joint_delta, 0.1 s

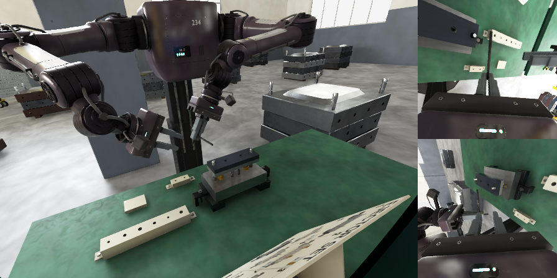R joints 78 67 -93 98 -58 46 112, 422 -182 238, -22 79 -57, 15 -55 -82, 25. L joints 83 25 -100 117 -49 -16 3, 358 -98 205, 9 -52 -85, 13 -84 53, 4. Torso joints 849. Base. Camera 901 -290 481, -82 36 -45, 44 90 -7

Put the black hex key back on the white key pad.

R472470523521540463554500 L477486501518520434548496 B500500500
